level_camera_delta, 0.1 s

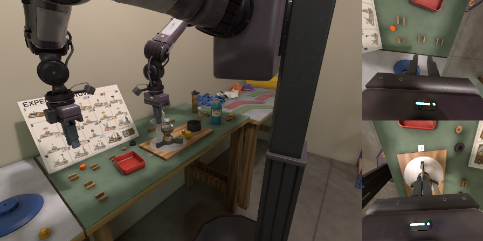R -111 289 751, -1 100 0, -74 0 67, 2. L -335 253 497, 0 100 0, 78 0 -63, 22. Base. Camera 434, -1 36 93, 100 4 0

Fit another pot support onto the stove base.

R500507500500500500498 L500500500 B500500500
